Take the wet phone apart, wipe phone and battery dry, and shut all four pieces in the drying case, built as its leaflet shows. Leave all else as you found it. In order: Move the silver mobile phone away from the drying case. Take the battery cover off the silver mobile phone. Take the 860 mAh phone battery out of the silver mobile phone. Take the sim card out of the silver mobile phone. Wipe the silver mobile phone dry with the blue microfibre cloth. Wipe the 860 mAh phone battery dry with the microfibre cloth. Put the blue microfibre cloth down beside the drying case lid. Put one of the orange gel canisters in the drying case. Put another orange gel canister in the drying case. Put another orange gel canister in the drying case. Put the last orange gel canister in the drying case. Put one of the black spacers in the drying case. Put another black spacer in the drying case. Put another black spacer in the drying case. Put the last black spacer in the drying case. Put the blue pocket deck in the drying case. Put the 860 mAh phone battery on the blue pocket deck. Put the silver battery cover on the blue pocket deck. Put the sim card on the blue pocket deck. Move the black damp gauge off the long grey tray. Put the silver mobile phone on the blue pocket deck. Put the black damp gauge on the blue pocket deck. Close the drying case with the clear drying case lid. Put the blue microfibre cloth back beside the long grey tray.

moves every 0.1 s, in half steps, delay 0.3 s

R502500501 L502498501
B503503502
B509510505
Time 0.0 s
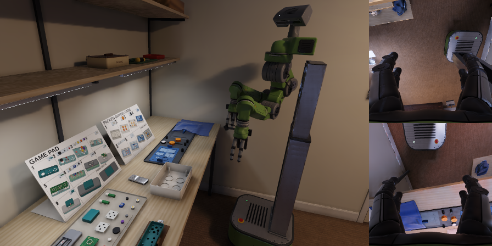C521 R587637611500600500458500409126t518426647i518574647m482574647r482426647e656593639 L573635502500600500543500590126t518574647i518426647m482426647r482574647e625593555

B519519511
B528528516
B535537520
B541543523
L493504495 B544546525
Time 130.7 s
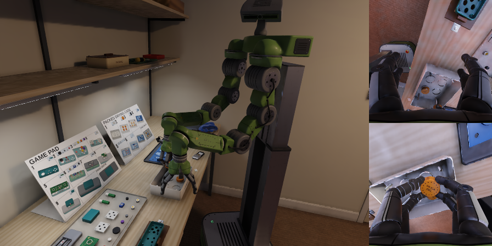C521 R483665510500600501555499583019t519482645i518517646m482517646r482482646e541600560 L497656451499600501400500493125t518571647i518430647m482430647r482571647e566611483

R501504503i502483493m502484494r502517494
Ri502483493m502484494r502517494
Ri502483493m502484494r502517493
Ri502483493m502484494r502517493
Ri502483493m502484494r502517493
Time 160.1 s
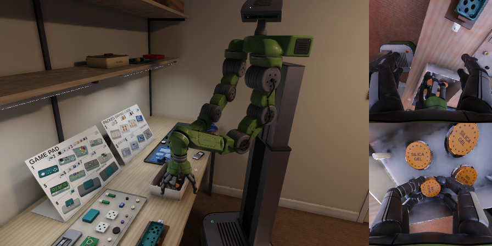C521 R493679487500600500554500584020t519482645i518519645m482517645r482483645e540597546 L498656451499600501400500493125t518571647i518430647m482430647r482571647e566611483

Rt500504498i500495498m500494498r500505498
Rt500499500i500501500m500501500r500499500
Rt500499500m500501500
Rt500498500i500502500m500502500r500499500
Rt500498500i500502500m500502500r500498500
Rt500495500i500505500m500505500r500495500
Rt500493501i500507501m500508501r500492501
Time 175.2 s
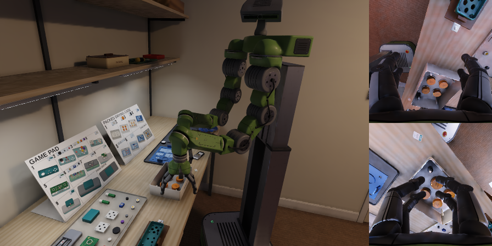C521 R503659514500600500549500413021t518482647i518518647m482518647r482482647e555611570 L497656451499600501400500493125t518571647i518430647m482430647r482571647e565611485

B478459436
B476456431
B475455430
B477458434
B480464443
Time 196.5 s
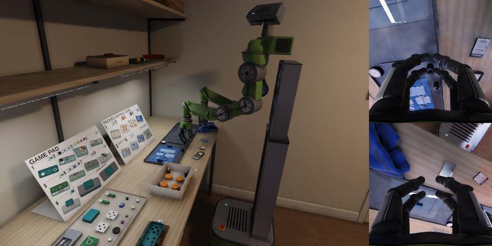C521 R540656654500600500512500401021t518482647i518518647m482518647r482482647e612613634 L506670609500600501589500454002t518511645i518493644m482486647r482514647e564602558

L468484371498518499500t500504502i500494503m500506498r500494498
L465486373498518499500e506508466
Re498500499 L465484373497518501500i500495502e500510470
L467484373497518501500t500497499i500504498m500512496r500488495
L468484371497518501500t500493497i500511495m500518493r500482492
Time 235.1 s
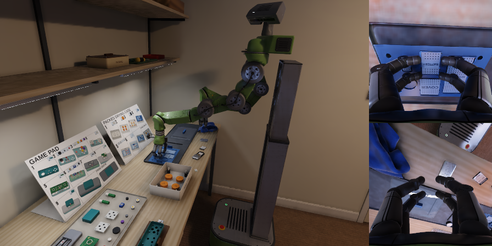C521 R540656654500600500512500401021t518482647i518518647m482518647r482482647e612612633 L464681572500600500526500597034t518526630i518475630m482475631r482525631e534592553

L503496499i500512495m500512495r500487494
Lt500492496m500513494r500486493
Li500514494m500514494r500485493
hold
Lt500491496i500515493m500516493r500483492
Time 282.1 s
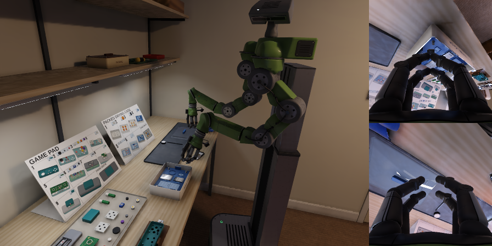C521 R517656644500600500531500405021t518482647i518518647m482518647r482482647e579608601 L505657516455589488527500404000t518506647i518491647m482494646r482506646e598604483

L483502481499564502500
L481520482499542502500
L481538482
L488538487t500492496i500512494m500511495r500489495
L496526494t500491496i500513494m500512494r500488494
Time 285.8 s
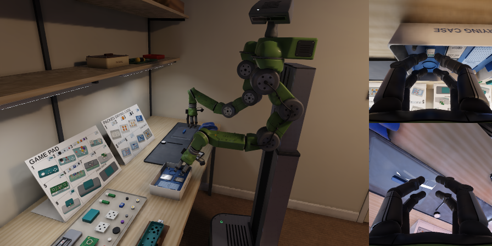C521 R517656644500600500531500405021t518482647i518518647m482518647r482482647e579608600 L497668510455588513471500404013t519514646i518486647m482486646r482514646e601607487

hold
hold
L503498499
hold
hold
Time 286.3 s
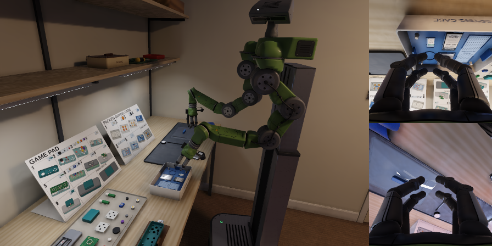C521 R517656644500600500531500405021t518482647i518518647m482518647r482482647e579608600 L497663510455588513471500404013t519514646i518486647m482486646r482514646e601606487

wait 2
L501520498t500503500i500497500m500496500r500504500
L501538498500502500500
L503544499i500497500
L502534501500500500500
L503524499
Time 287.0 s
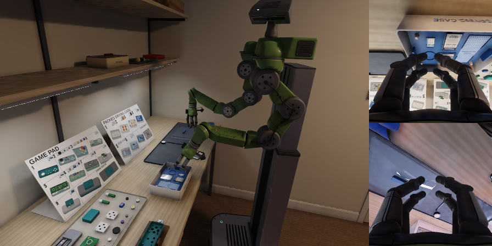C521 R517656644500600500531500405021t518482647i518518647m482518647r482482647e579608600 L497666510455588513471500404015t519516646i518485647m482485646r482515646e601607487

L503510499500500500500
L503504499
hold
hold
Lt500498500i500502500m500502500r500498500
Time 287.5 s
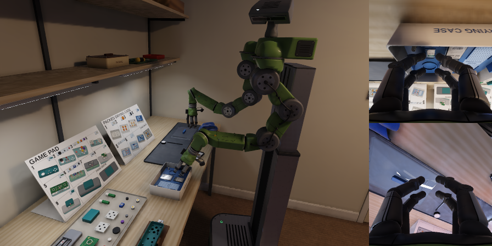C521 R517656644500600500531500405021t518482647i518518647m482518647r482482647e579608600 L497672511455588514471500404018t519517646i518483646m482482646r482518646e600608487

Lt500496500i500504500m500504500r500496500
hold
Lt500496500i500504500m500504500r500496500
Lt500496500i500504500m500504500r500496500
Lt500496500i500504500m500504500r500496500
Lt500496500i500504500m500504500r500496500
Lt500496500i500504500m500504500r500496500
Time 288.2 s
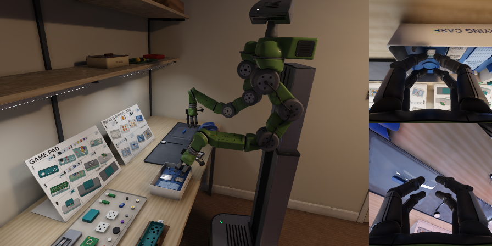C521 R517656644500600500531500405021t518482647i518518647m482518647r482482647e579608600 L497672511455588514471500404009t518512646i518487646m482487646r482513646e600609487

Lt500496500i500504500m500504500r500496500
Lt500496500i500504500m500504500r500496500
Li500504500m500504500r500496500
Lt500499500i500501500m500501500r500499500
Lt500496498i500506497m500506497r500494497
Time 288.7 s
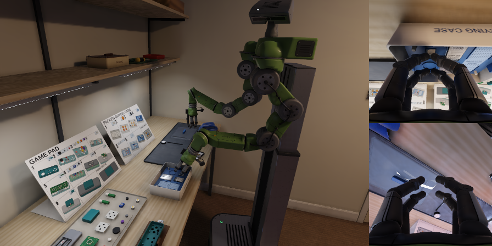C521 R517656644500600500531500405021t518482647i518518647m482518647r482482647e579608600 L497672511455588514471500404000t518506646i518491646m482493646r482507647e600609487

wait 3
L501500498
hold
hold
L503500499
hold
Lt500498499i500505498m500503498r500497498
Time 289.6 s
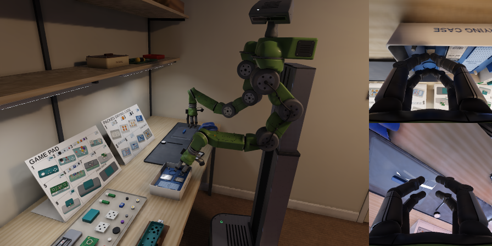C521 R517656644500600500531500405021t518482647i518518647m482518647r482482647e579608600 L497672510455588514471500404000t518506646i518491646m482494646r482506646e600609487

Lt500503499i500500499m500498499r500502499
Lt500507500i500496500m500493500r500507500
Lt500508501i500495501m500493501r500507501
Lt500506501i500494501
Li500495502
Li500495501
hold
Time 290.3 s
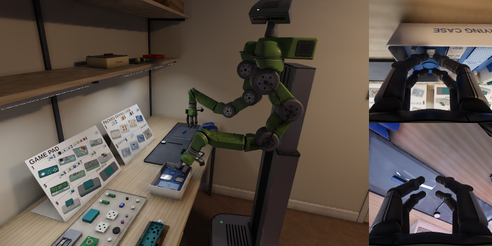C521 R517656644500600500531500405021t518482647i518518647m482518647r482482647e579608600 L497672510455588514471500404009t518513647i518488646m482487646r482513646e600609487

hold
L504478499
L506460500
L504458499i500501500
L503470499i500502500
hold
L500494500
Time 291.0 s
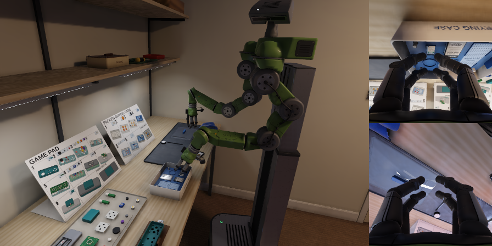C521 R517656644500600500531500405021t518482647i518518647m482518647r482482647e579608601 L498667511455588514471500404015t518514647i518483647m482487647r482513647e601607487

hold
hold
hold
hold
hold
L501516498t500503500i500497500m500496500r500504500
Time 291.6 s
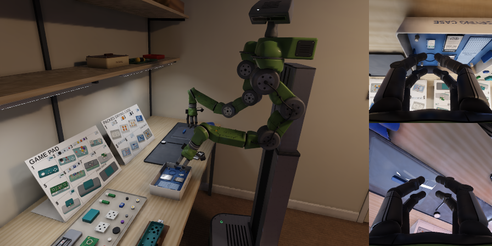C521 R517656644500600500531500405021t518482647i518518647m482518647r482482647e579608600 L498664511455588514471500404013t518515647i518485647m482487647r482513647e601607487

L501532498
L501536498
L503530499
L501518498
L503508499
hold
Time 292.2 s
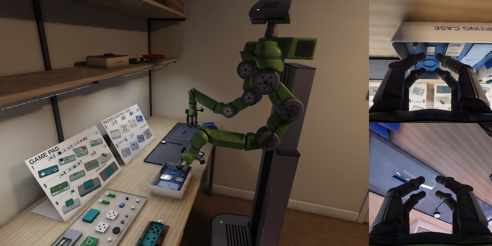C521 R517656644500600500531500405021t518482647i518518647m482518647r482482647e579608600 L497671510456589514471500404019t518517647i518483647m482483647r482517647e601608487

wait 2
Lt500497500i500503500m500503500r500497500
Lt500495500i500505500m500505500r500495500
Lt500495500r500495500
Lt500495500i500505500m500505500r500495500
L501502498t500495500i500505500m500505500r500495500
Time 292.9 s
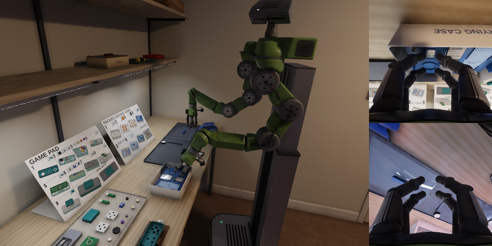C521 R517656644500600500531500405021t518482647i518518647m482518647r482482647e579608600 L497672510455588514471500404017t518516647i518484647m482484647r482516647e601608487

Lt500495500i500505500m500505500r500495500
Lt500495500i500506500m500505500r500495500
Lt500495500i500506500m500505500r500495500
Li500506500m500504500r500496500
Lt500497498i500505498m500505498r500495498
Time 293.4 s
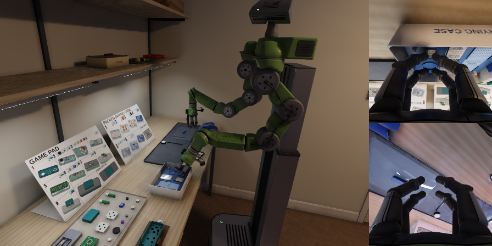C521 R517656644500600500531500405021t518482647i518518647m482518647r482482647e579608601 L497672510455588514471500404003t518508647i518490647m482491647r482509647e601608487

Lt500493496i500510495m500509495r500490495
Li500511494m500510494
hold
hold
Lm500509496
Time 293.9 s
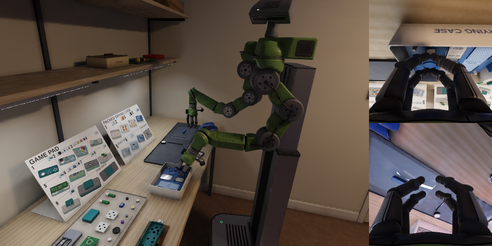C521 R517656644500600500531500405021t518482647i518518647m482518647r482482647e579608600 L497672510455588514471500404000t518507647i518492647m482494647r482506647e601608487

L501500498
L500500500
L498500499
Li500509496m500508496r500492496
L500500500t500494497m500507497r500493496
Lt500496498i500505497m500504498r500496498
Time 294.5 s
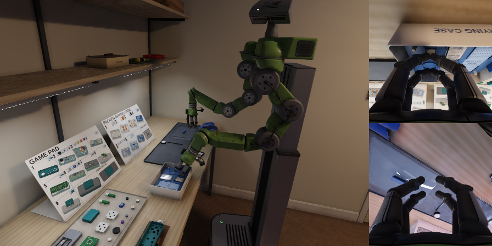C521 R517656644500600500531500405021t518482647i518518647m482518647r482482647e579608600 L497672510455589514471500404000t518507647i518492647m482494646r482505646e600608487

hold
Li500505498
hold
hold
hold
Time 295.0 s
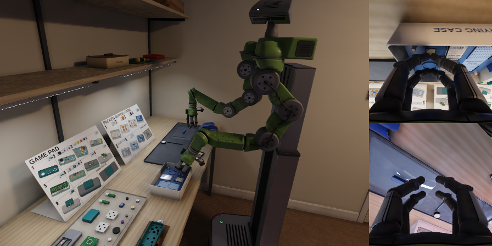C521 R517656644500600500531500405021t518482647i518518647m482518647r482482647e579608600 L497672511455588513471500404000t518507647i518491646m482493646r482506646e600609487

hold
L502500501
hold
hold
hold
L500498500
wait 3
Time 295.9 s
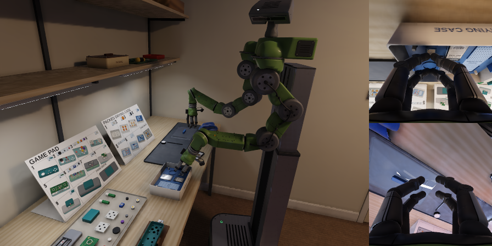C521 R517656644500600500531500405021t518482647i518518647m482518647r482482647e579608600 L497672511455588514471500404000t518507647i518491647m482493646r482506646e600609487

Lt500497499i500505498m500504499r500497499
Lt500501499i500501499m500499499r500501499
Lt500506500i500496500m500494500r500506500
Lt500507500i500495500m500493500r500508500
Li500494501m500494501
Lt500503500
Li500498500
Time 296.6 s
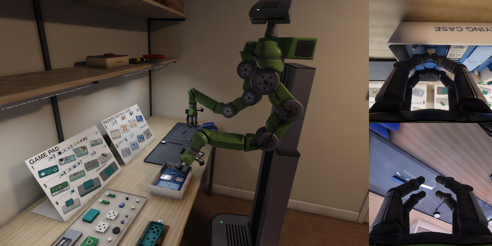C521 R517656644500600500531500405021t518482647i518518647m482518647r482482647e579608600 L497672511455588514471500404003t518510646i518490646m482491646r482509646e600609487

hold
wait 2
L502476501
L502454501
L503454499
L501468498
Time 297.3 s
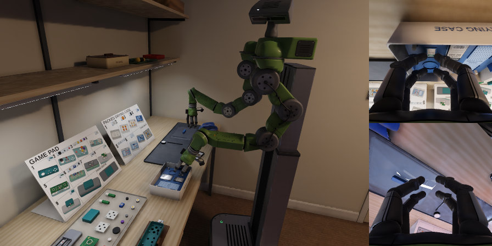C521 R517656644500600500531500405021t518482647i518518647m482518647r482482647e579608600 L497671511455589514471500404012t518514646i518486647m482486647r482514646e600608487

L501484498
hold
hold
hold
hold
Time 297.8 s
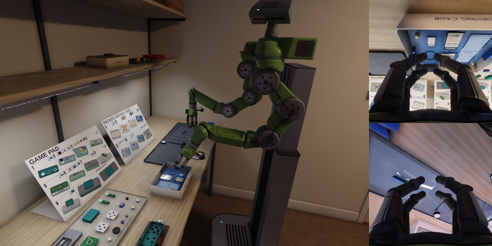C521 R517656644500600500531500405021t518482647i518518647m482518647r482482647e579608600 L497663511455588514471500404012t518514646i518486647m482486647r482514646e600607487

L502498501
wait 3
R473504486500510500500t500505500i500495500m500495500r500505500
R441508475500520500500
R417514466500526500500t500505500i500494500m500494500r500506500
R406516460500530500500t500505500i500495500m500494500r500506500
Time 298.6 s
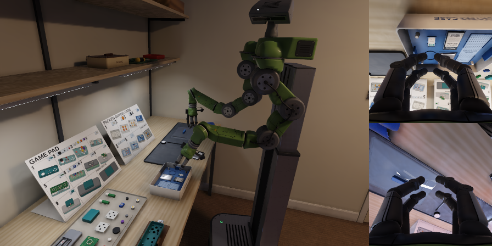C521 R517656644500600500530500405021t518482647i518518647m482518647r482482647e578608601 L497663511455588514471500404012t518514646i518486647m482486647r482514646e600607487

R402516458500532500500t500504499i500494498m500494498r500506498
R401514456501534503500t500502500i500498500m500498500r500502500
R400514458501534503500i500499500r500501500
R402516458499532502500
R400516458499532504500
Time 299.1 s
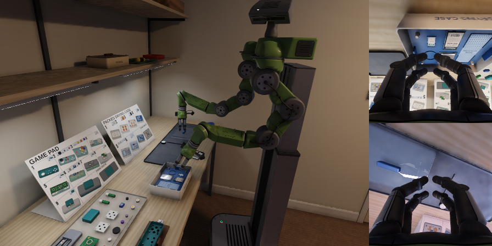C521 R493661634501600500505500400004t518490646i518510646m482510646r482490646e561607603 L496663511455588513471500404012t518514646i518486647m482486647r482514646e600607487

R402516458501532504500
R419518465501528503500
R439520474501522503500m500499500
R466520483499514504500
R488518493
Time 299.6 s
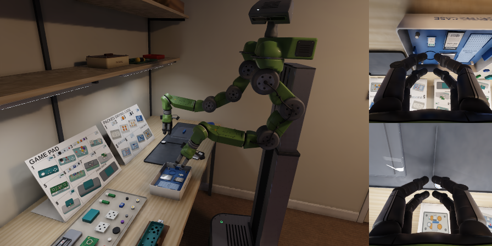C521 R467665623501600500476500403005t518490647i518510647m482511647r482490647e539597603 L497663511455588513471500404012t518514646i518486647m482486647r482514646e600607487

hold
R504502501
hold
hold
hold
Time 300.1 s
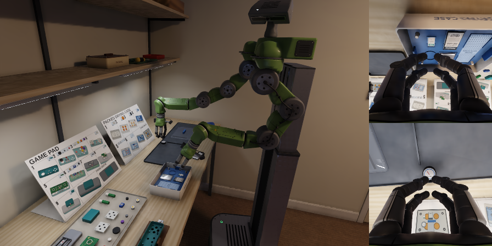C521 R461670621500600499468500405005t518490647i518510647m482510647r482490647e535593603 L497663511455588514471500404012t518514646i518486647m482486647r482514646e601606487

hold
hold
R504514501502500501500
R504530501
R503532499
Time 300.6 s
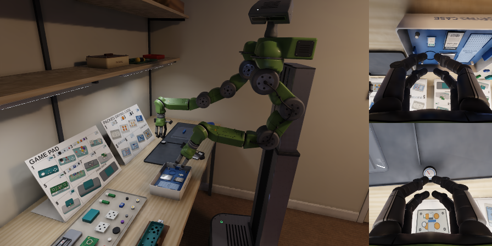C521 R461670621500600500468500405005t518490647i518510647m482510647r482490647e535593603 L497663511455588514471500404012t518514646i518486647m482486647r482514646e600607487

R502524501
R502516501500498500500
R502508501
hold
hold
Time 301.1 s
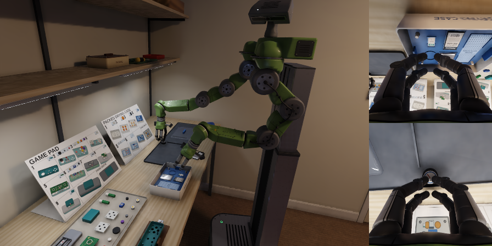C521 R461677621500600500469500405004t518490647i518510646m482510647r482490647e533592604 L497663511455588514471500404012t518514646i518486647m482486647r482514646e600607487

Rt501500500
hold
R505502498
R506502494
R509500488
R509500482i500501501
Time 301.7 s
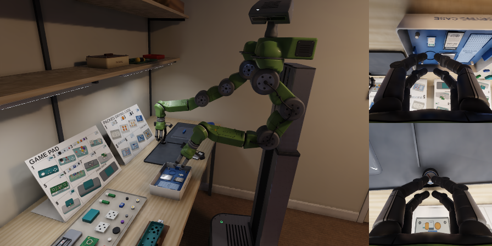C521 R461677621500600500469500405003t519490646i518509646m482510647r482490647e532591604 L497663511455588514471500404012t518514646i518486647m482486647r482514646e600607487

R510500478
R509500480i500502501
R511500483
R507500488t499500501
R505500491
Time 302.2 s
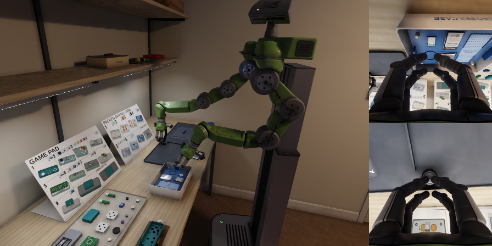C521 R462677617500600500469500405003t519490646i518509646m482510647r482490647e535595601 L497663511455588514471500404012t518514646i518486647m482486647r482514646e600607487

Ri500503501
hold
hold
R505490498t500494500i500507500m500505500r500495500
R508480496500502500500t500487500i500514500m500511500r500489500
R514474497t500485499i500515500m500515500r500485500
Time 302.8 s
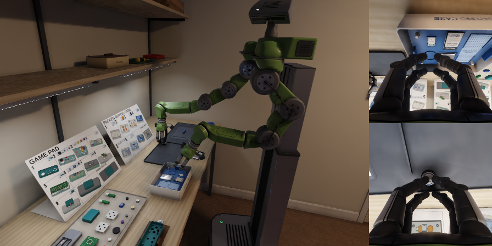C521 R463677615500600500469500405004t518490647i518510647m482510647r482490647e536596600 L497663511455588514471500404012t518514646i518486647m482486647r482514646e600607487

R522476493i500510500
R524484494t500496500i500504500
R517490495
R510494497
hold
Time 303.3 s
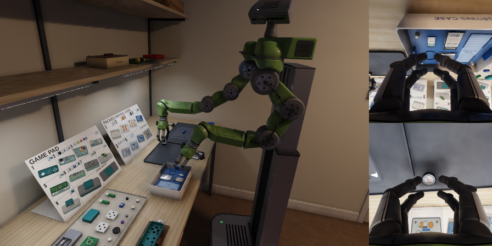C521 R466672614500600500468500405035t518475646i518525647m482524647r482476647e542601599 L497663511455588514471500404012t518514646i518486647m482486647r482514646e600607487

R503500499500500500500
hold
hold
hold
hold
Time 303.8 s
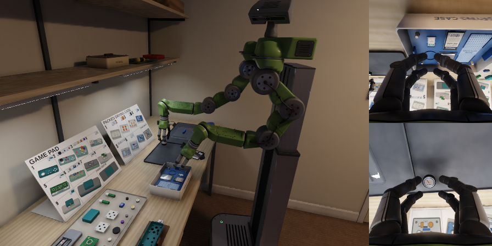C521 R467672614500600500468500405034t518475647i518525647m482525647r482475647e543601599 L497663511455588514471500404012t518514646i518486647m482486647r482514646e600607487

hold
R501516504500514500500
R498532510500526500500
R499534508500520500500
R499526502499508502500
R503520499
R503512499
